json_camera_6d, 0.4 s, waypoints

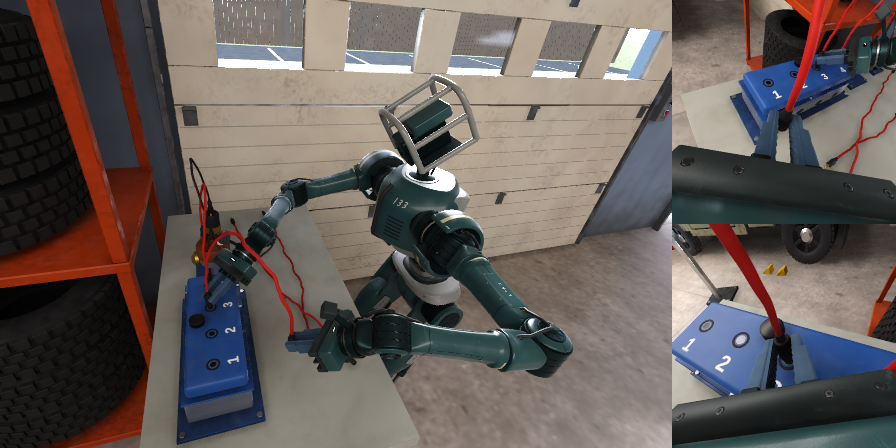R -324 186 908, -57 76 -32, -79 -39 48, 18. L -81 234 701, -83 22 51, 36 -48 80, 14. Base. Camera 839, 8 -84 -54
{"right": {"position": [-0.324, 0.186, 0.908], "rotation": [-0.238, -0.528, -0.815, -0.788, -0.385, 0.480], "gripper": 0.018}, "left": {"position": [-0.081, 0.234, 0.701], "rotation": [-0.420, -0.850, -0.318, 0.365, -0.479, 0.798], "gripper": 0.014}, "base": [0.000, 0.000, 0.000]}

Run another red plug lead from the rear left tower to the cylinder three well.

{"right": {"position": [-0.328, 0.214, 0.926], "rotation": [-0.260, -0.502, -0.825, -0.786, -0.387, 0.483], "gripper": 0.000}, "left": {"position": [-0.083, 0.236, 0.701], "rotation": [-0.422, -0.849, -0.319, 0.365, -0.481, 0.797], "gripper": 0.000}, "base": [0.000, 0.000, 0.000]}
